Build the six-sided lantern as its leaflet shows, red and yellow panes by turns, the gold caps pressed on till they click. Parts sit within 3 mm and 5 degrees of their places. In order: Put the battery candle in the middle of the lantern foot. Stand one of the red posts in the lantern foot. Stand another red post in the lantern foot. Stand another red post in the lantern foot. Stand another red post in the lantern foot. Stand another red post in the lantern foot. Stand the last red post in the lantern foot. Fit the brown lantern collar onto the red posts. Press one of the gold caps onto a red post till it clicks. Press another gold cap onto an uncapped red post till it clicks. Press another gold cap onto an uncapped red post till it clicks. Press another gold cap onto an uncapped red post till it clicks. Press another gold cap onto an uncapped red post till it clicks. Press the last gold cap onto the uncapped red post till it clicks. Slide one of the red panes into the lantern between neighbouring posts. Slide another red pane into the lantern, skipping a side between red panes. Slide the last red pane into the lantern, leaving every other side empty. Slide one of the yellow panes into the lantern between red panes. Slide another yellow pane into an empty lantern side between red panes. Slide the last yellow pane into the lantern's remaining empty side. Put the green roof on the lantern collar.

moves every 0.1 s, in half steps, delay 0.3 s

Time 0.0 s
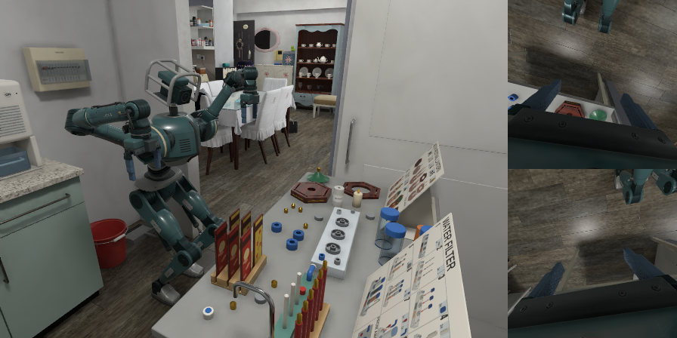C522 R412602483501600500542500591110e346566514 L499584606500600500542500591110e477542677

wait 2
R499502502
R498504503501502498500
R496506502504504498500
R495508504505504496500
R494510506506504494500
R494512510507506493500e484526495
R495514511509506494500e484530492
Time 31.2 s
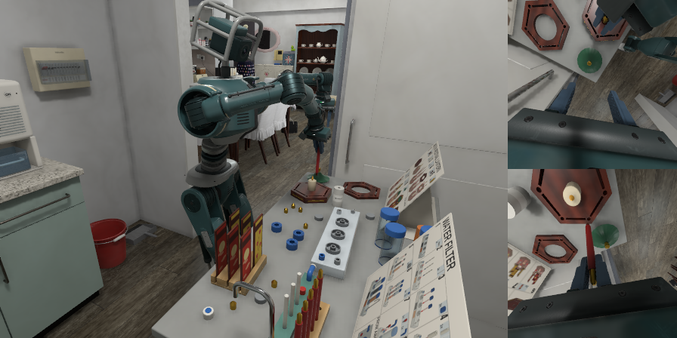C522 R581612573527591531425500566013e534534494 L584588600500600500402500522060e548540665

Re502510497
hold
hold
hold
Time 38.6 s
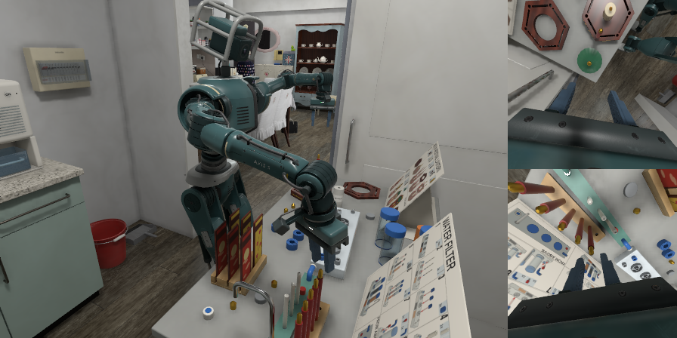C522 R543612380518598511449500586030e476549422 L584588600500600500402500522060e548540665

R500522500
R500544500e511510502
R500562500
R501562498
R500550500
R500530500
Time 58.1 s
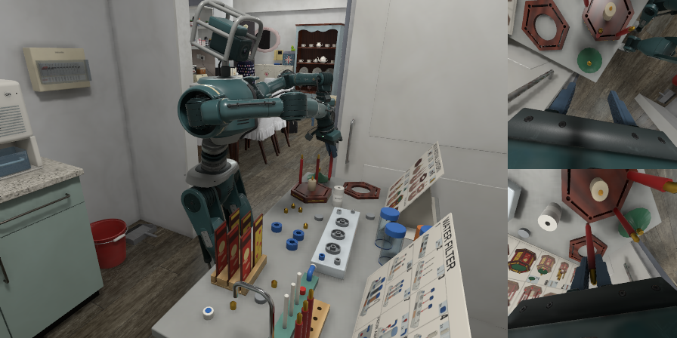C522 R592610555535592520449500586013e534544481 L584588600500600500402500522060e548540665

R499516497500500500500
hold
hold
R500500500
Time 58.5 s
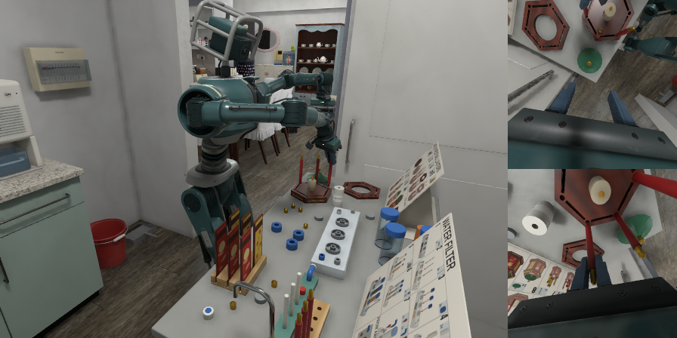C522 R593618557534591523445500584013e535550483 L584588600500600500402500522060e548540665

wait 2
R500506500
R500512500
R500518500
R500522500
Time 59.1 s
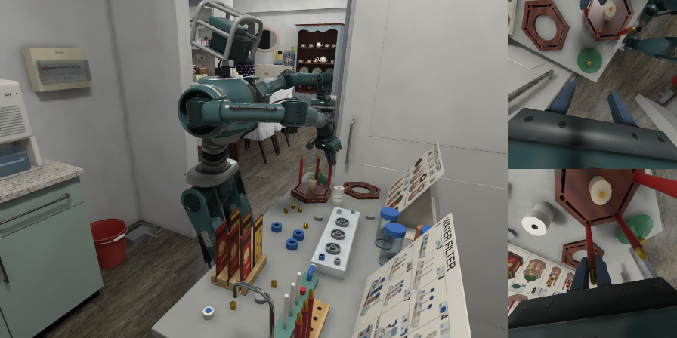C522 R593619557534591523445500584013e536550483 L584588600500600500402500522060e548540665

R499524502
R500522500
R500514500
hold
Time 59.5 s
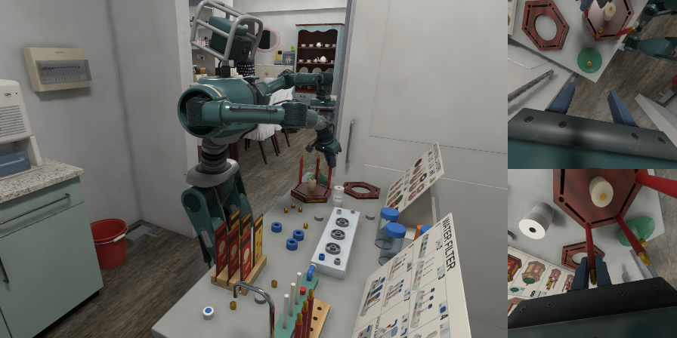C522 R593622557534591523445500584013e536552484 L584588600500600500402500522060e548540665

hold
R500502500500500500517
hold
hold
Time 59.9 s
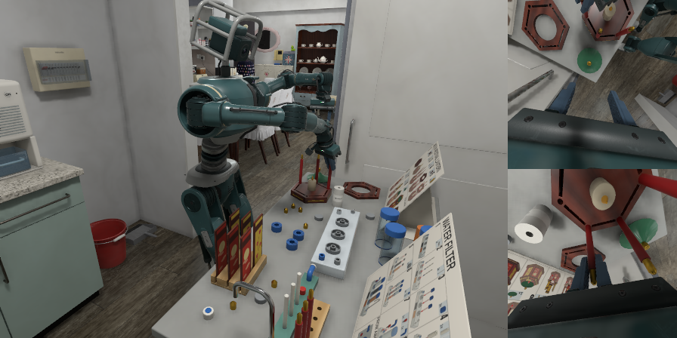C522 R593625557534591523445500584013e536554484 L584588600500600500402500522060e548540665

hold
hold
hold
R500490500
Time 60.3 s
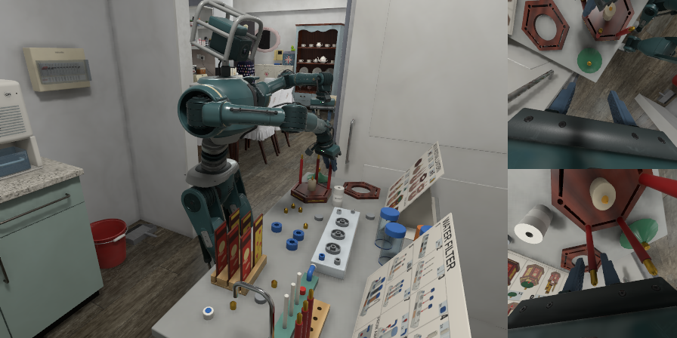C522 R593625557534591523445500584030e536554484 L584588600500600500402500522060e548540665

R500470500
R500446500e499468494
R500428500e497456493
R498430492499498502500e494456487
R494444480499496502500
R487462456497494505500
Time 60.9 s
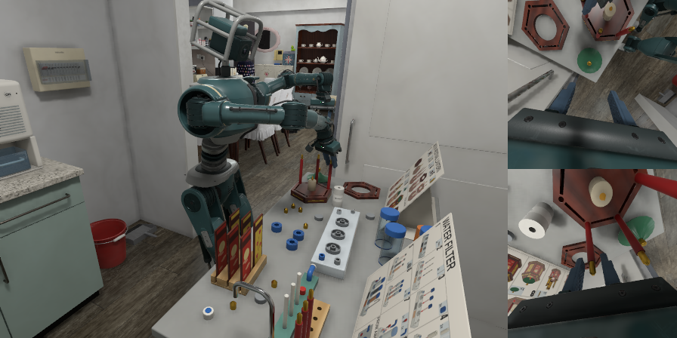C522 R593619557534591523445500584030e536551483 L584588600500600500402500522060e548540665

R478474430496492507500
R471482404493490507500
R467488392493488507500
R466494389495488508500e459490415
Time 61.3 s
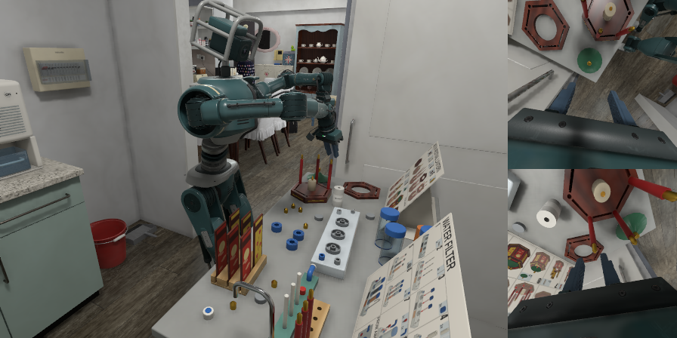C522 R591608553532592523443500582030e534543479 L584588600500600500402500522060e548540665

R466500389495488508500e454492419
R464502388492488509500e451494424
R464502388492488509500e448498429
R466500389492488509500
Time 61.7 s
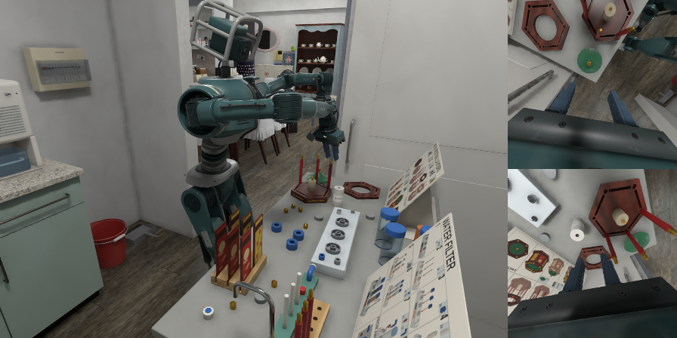C522 R585604532526594521437500577030e527541461 L584588600500600500402500522060e548540665

R464502388492488509500
R464502388491488506500
R466502386491488506500e440502448
R466500389490488508500e442496457
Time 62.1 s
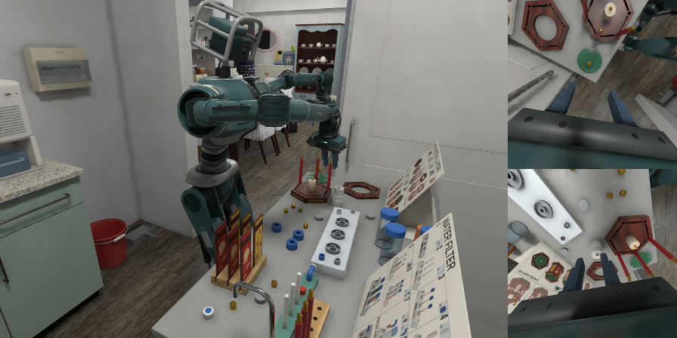C522 R578605509519597518430500572030e516541446 L584588600500600500402500522060e548540665

R468500390490488508500e444496462
R467502387491488506500e442502464
R466500386491488506500e445506468
R472500409494492506500e457502478
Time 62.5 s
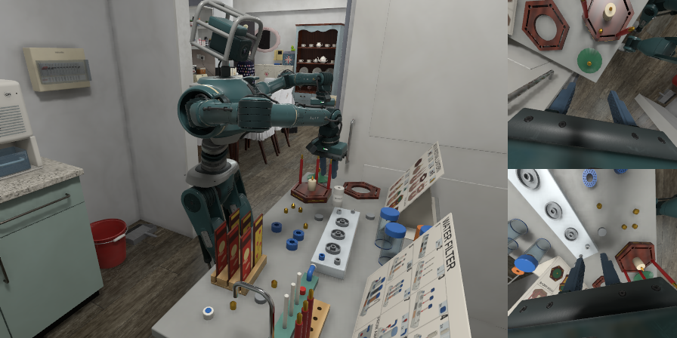C522 R570605485513598514424501565030e503541434 L584588600500600500402500522060e548540665

R487500456495496504500e482502491
R498500489e498502499
Re502498501
R500502500500500500500
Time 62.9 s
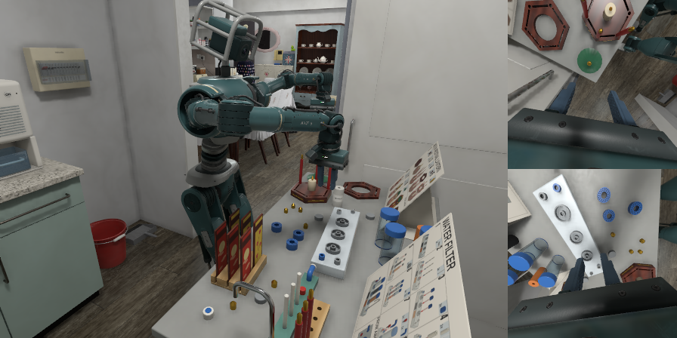C522 R563605464507599510419500559030e492542428 L584588599500600500402500522060e548540665

hold
hold
R487500456496496502500
R474500410492490505500
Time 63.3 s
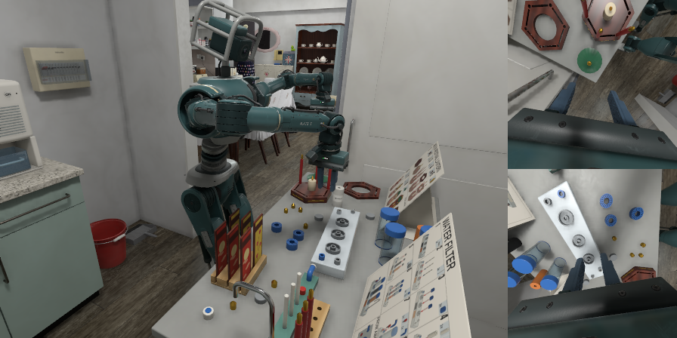C522 R563605462507599508419501558030e491542428 L584588600500600500402500522060e548540665

R464500385492488505500
R464500385491488506500e456502484
R466500386491488506500e463498488
R469500388490488505500
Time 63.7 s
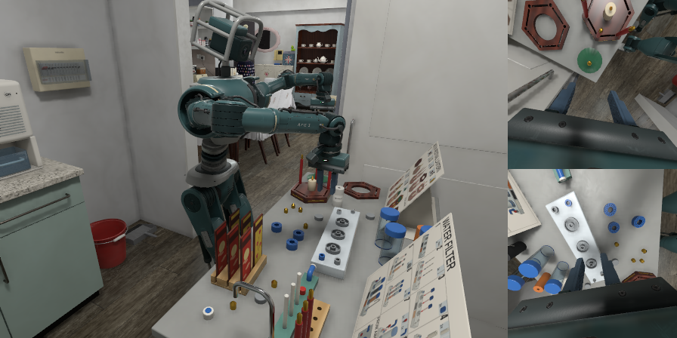C522 R561605454505600506417501555030e487542426 L584588600500600500402500522060e548540665

R467500387490488505500
R467500387490488505500
R466500389490488505500
R467500387490488505500e481500497
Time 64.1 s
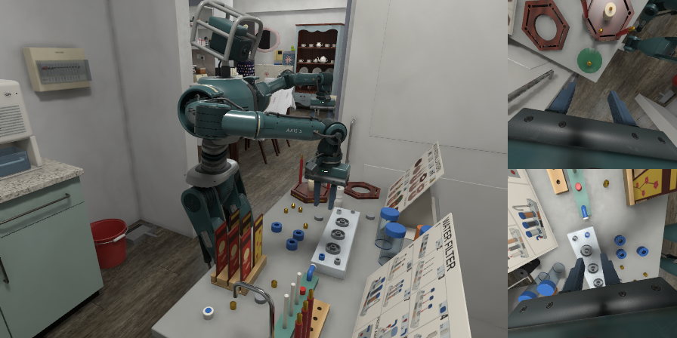C522 R553605430501600501412500548030e478543423 L584588600500600500402500522060e548540665

R467500387491488504500e489496498
R467500387489488502500
R467500387489488502500
R467502387488488504500
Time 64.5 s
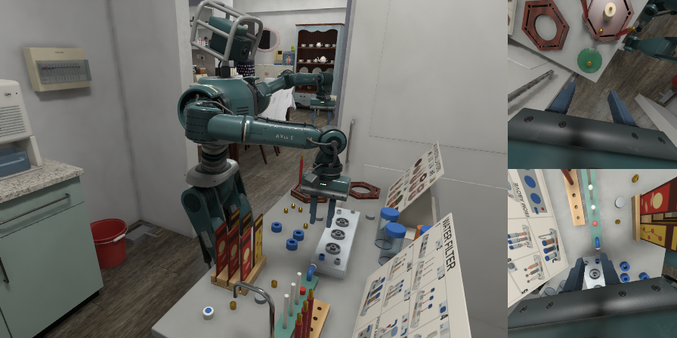C522 R546605406497600494408500540030e474544422 L584588600500600500402500522060e548540665

R469504388488488504500
R472508397489488502500
R476512414492490502500
R483518437493494500500
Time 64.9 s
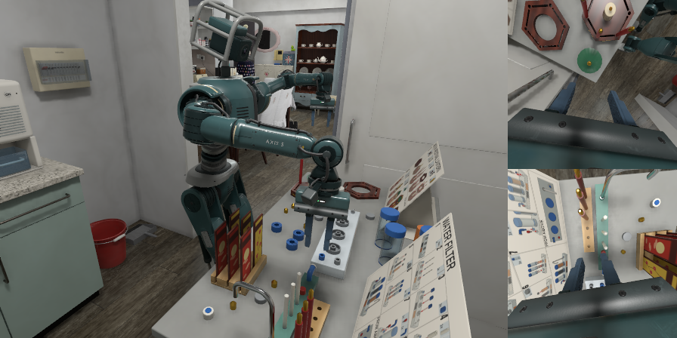C522 R539605383496599487405500532030e473545421 L584588600500600500402500522060e548540665

R494524465496496500500
R500528488497498501500
R503522499
R500514500e504498500
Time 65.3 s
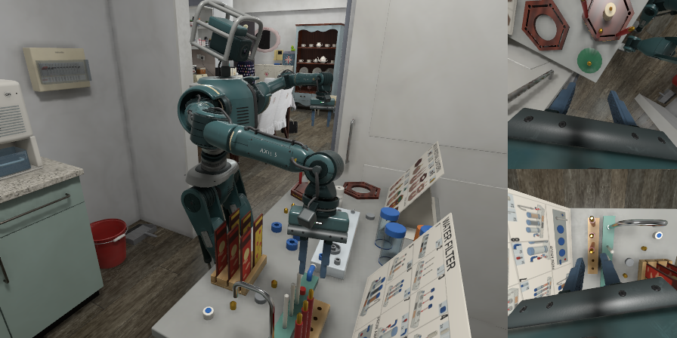C522 R533608365495598481403500526030e477548422 L584588600500600500402500522060e548540665

hold
hold
hold
hold
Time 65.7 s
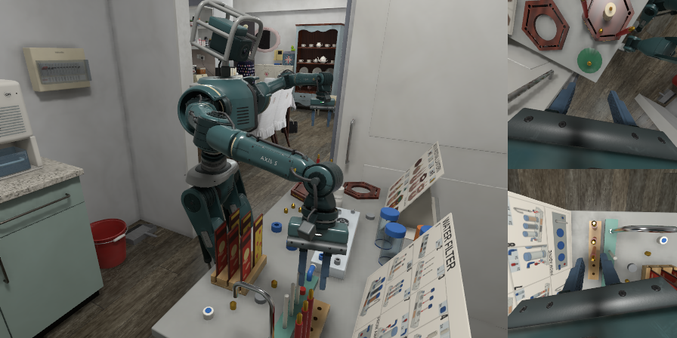C522 R533612363495598480403500525030e479550422 L584588600500600500402500522060e548540665

R500500500
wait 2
R499522497
R498546496
R499562497
R501562498
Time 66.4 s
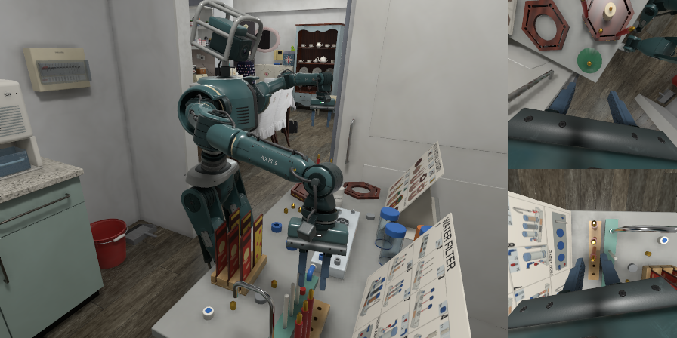C522 R533613363495598480403501525030e479549422 L584588600500600500402500522060e548540665

R502548501
R500530500
R500512500
R500504500
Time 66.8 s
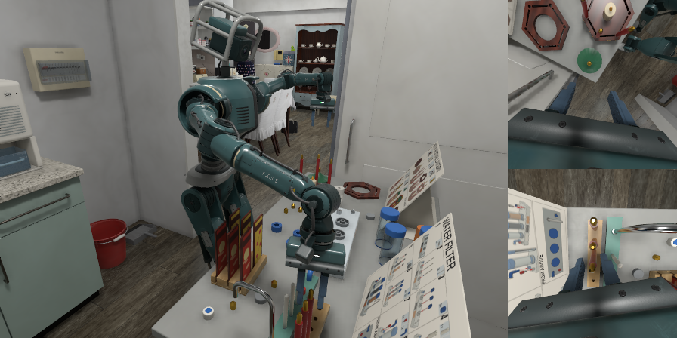C522 R533625363495598480403500525030e481555423 L584588600500600500402500522060e548540665

hold
R500500500500500500470
hold
hold
hold
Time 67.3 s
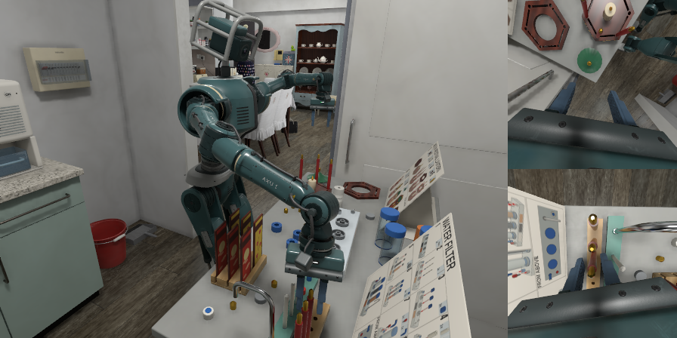C522 R533627363495598480403500525030e482557423 L584588600500600500402500522060e548540665

hold
hold
hold
hold
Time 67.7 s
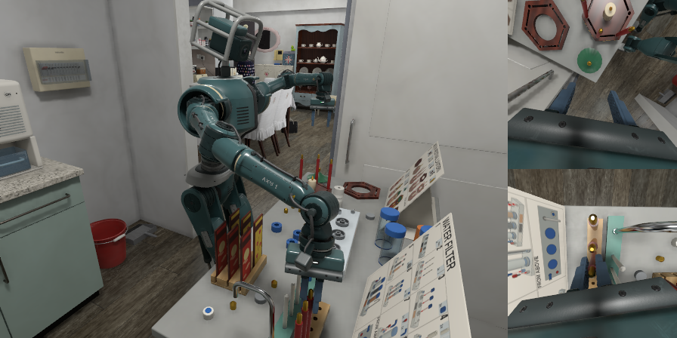C522 R533627363495598480403500525013e482557423 L584588600500600500402500522060e548540665

R500478500
R501458503
R503448514500506500500
R507452530500514500500
R515460562500522500500e474464496
R522468589500526500500
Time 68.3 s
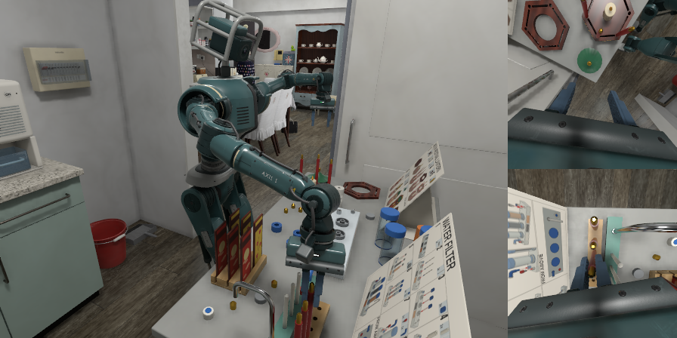C522 R533622363495598480403501525013e481555423 L584588600500600500402500522060e548540665

R524478608500528500500
R526486613502530501500
R527494614502532501500
R529498615503532499500e514490504
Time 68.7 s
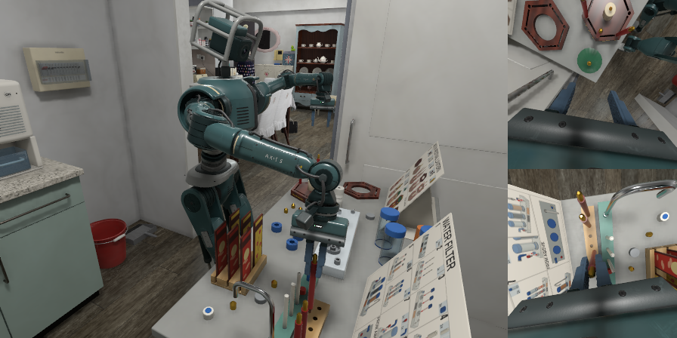C522 R537614377493598480408501540013e476548422 L584588600500600500402500522060e548540665

R529500615503532499500e525490506
R528500617502532501500e532492509
R528500617500530500500e536490511
R525500618500530500500
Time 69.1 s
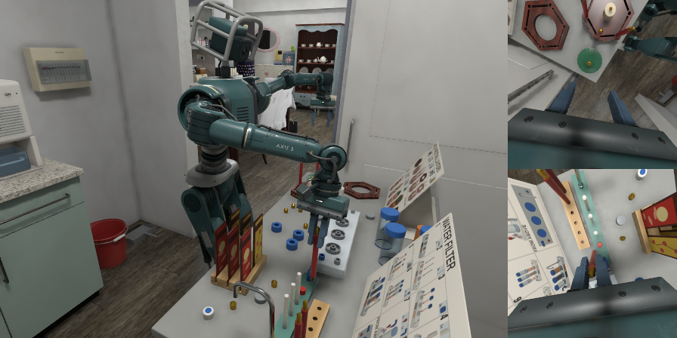C522 R543613401489598483420501559013e476546422 L584588600500600500402500522060e548540665

R524498619503532499500
R521500617503532499500
R520500619502532501500e547494520
R517500619500532500500e553494524
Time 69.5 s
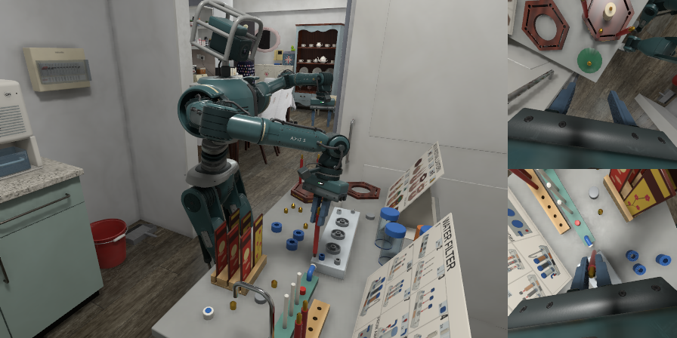C522 R548612425485598486434501575013e483544424 L584588600500600500402500522060e548540665

R515500618500532500500e554496527
R511500618501530498500e553498529
R509500617503530499500e551494532
R507498620503532499500
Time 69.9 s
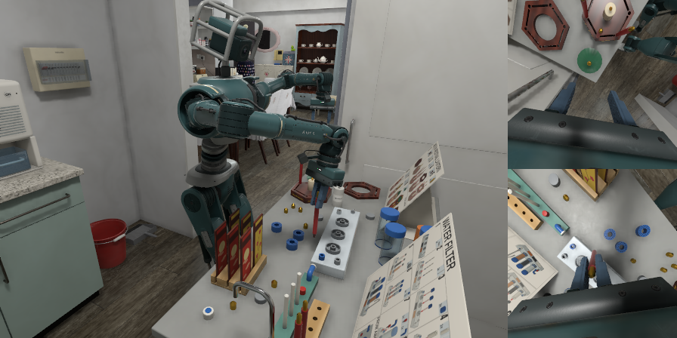C522 R552612449482598490453501588013e493543428 L584588600500600500402500522060e548540665

R505498619500532500500
R504500618500530500500
R501500619502532501500
R498500619503532499500e550498548
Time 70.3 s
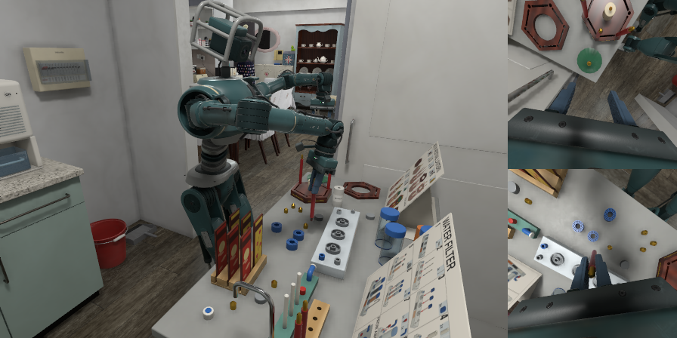C522 R554612474481598494474500597013e503542435 L584588600500600500402500522060e548540665

R495500620501532498500e552494556
R492500621500530500500e550496560
R494500619502530501500e548500563
R495498617503532499500
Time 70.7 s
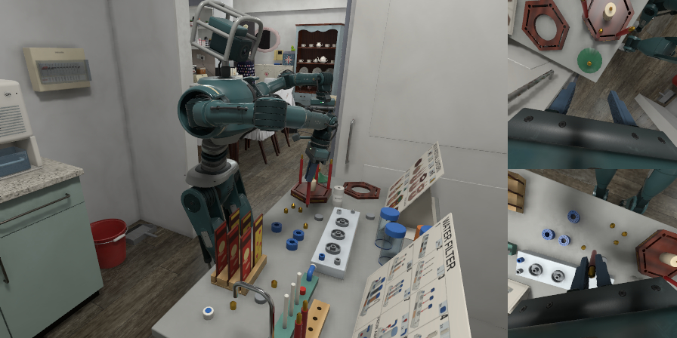C522 R554612499480598499496500600013e515543444 L584588600500600500402500522060e548540665

R494500619501532498500
R492502618500532500500
R495504617500530500500e536502582
R496506611501528498500e530502580
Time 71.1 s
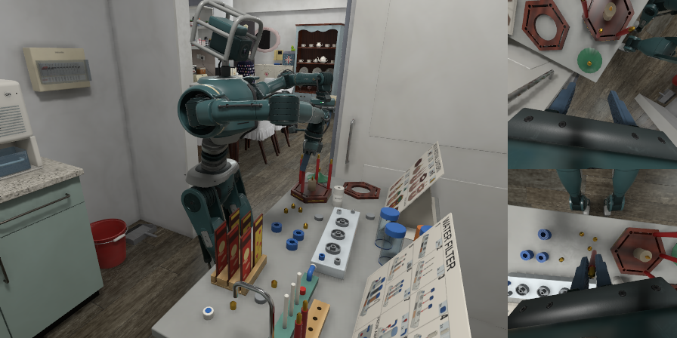C522 R553612524480598504518500598013e525542457 L584588600500600500402500522060e548540665

R495512591501524498500e523508569
R495516568502520501500e514508549
R499524535e508510529
R500530512500504500500e504516512
